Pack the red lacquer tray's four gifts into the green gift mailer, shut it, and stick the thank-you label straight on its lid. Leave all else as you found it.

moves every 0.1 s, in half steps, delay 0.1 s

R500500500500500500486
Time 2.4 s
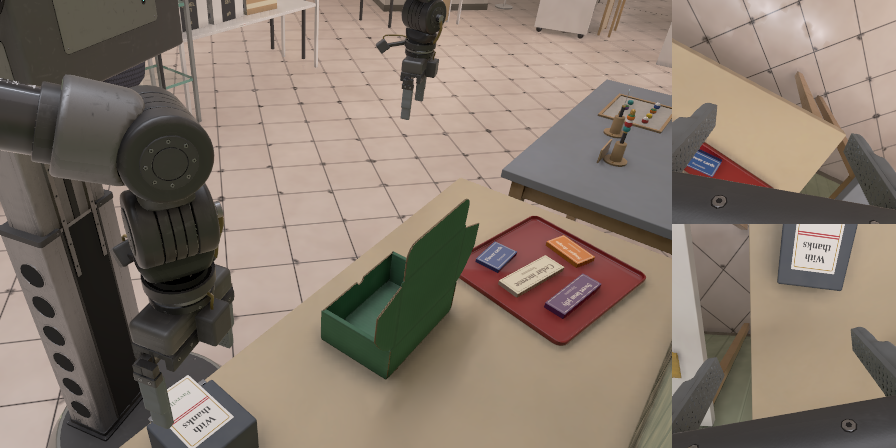C535 R464628351500600500538500593110e412534333 L549634559500600500538500593110e503539590

R500498507500494500500 L486500503
R502494523500484500460 L463502505500502500500
R504488541500470500469 L438504510500504500500
R504484560500458500460 L418506515500506500500
R505482573500448500465 L404508518500506500500
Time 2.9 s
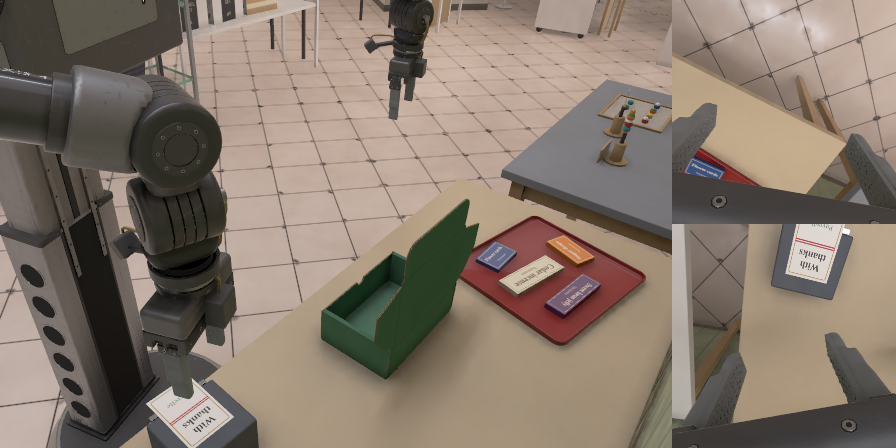C535 R465627357500600500523500597062e414533334 L540635560500600500539500592110e500540595

R507480581500444500461 L401510516500506500500
R507480581500442500500e543480526 L402510514499506502500
R507480581500440500500e547476531 L403508513499506502500
R507480581500440500500e549478535 L419506511
R507480581502440501500e550482537 L437504509500504500500
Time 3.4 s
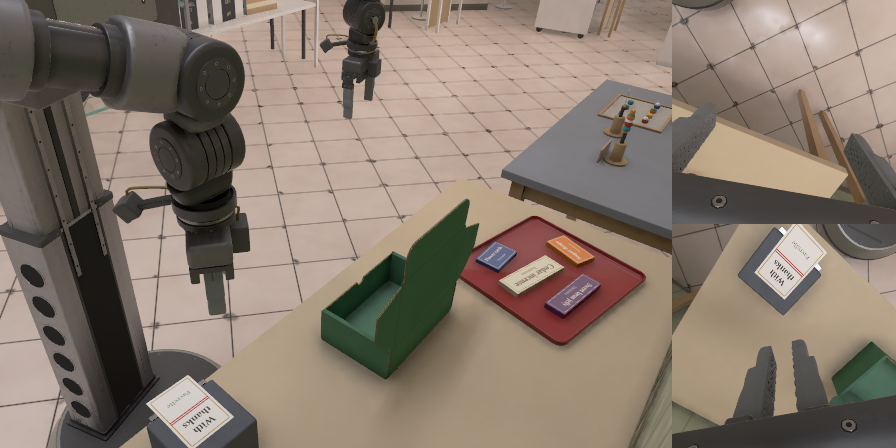C535 R466622378500600500472501596016e424529340 L514637564500600500544500590110e487542610

R507480581502442501500e548482539 L462504506
R509480580500442500500e551480546 L484502502
R508482582500440500500
R508482582500440500500
R507480581502442501500
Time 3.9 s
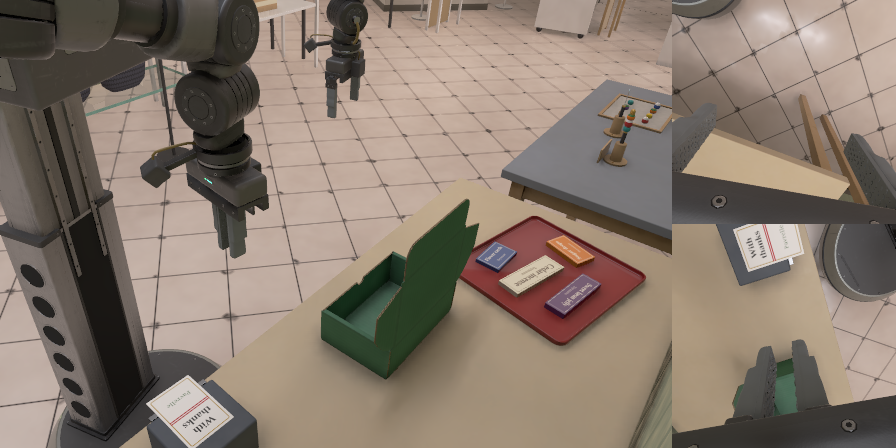C535 R468617399500600500426500568016e437524351 L508637565500600500545500589110e483542614

R507478581500442500500
R506480578500444500500
R505482573500446500500
R505486558502456501500e529482548
R504490541502470501500 L500500500
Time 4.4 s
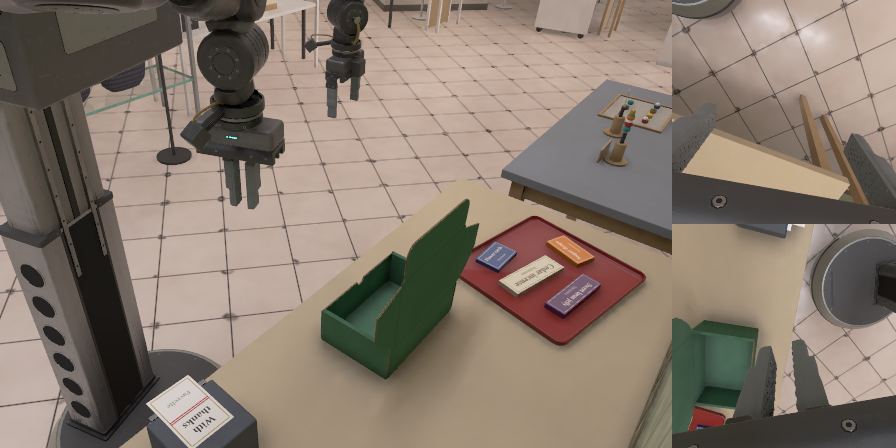C535 R470612419500600500403500523016e449519366 L508637565500600500545500589110e483542613

R502494523500482500500
hold
R499500502
hold
hold
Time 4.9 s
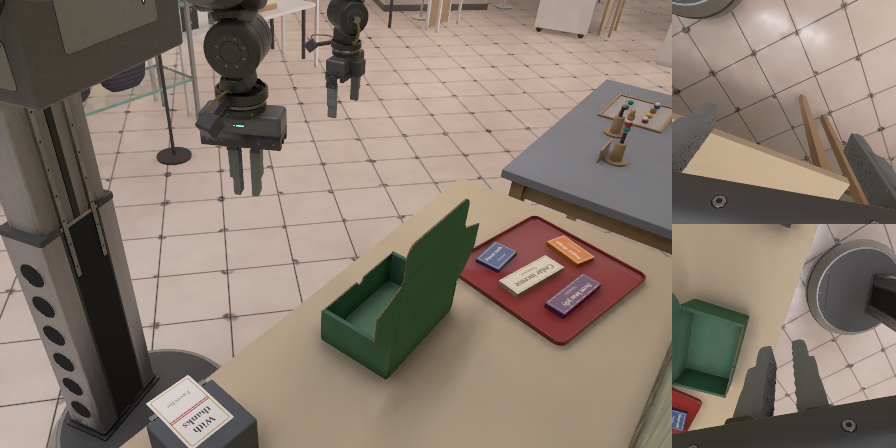C535 R470611424500600500401500512016e452517371 L508637565500600500545500589110e483542614

B500500501
B500500508
B500500520
L499500502 B500500534
L497500505 B500500547
R501498506 B500500557
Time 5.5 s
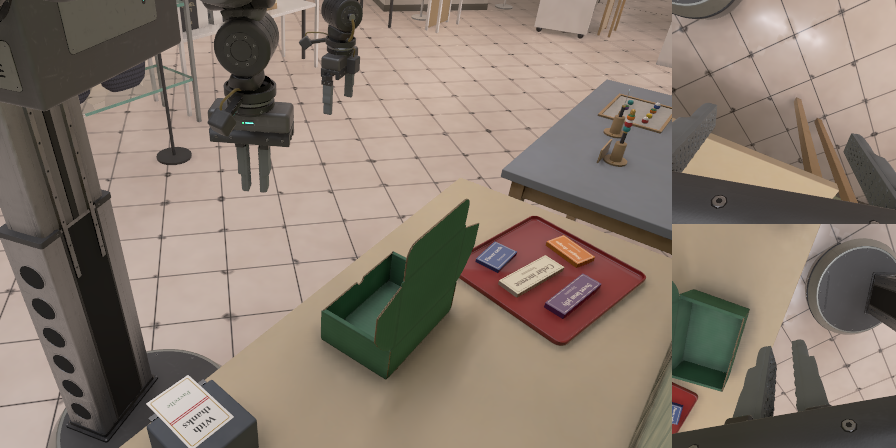C535 R474611428500600500400500507016e458517375 L503637571500600501540499591110e476542619

B500500566
L499500502 B500500572
B500500575
B500500575
R498500499 B500500574
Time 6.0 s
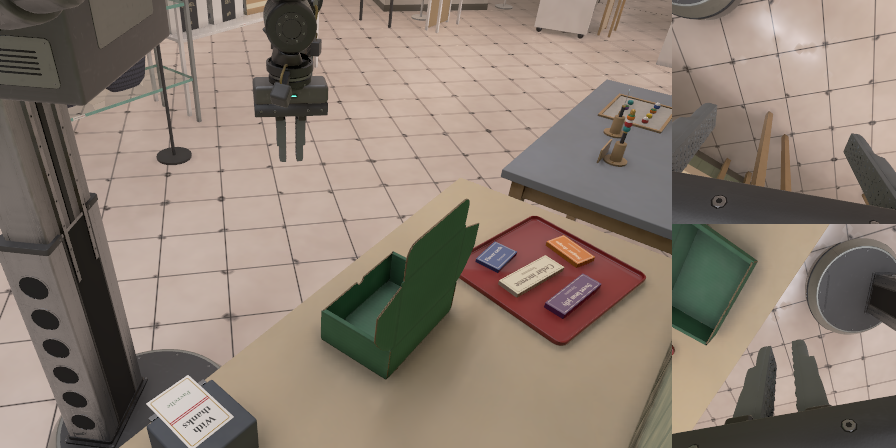C535 R485611453500600500402500482016e483517398 L478638599500600500517500599110e440542638

B500500567
B500500562
B500500552
B500500541
L502498497 B500500528
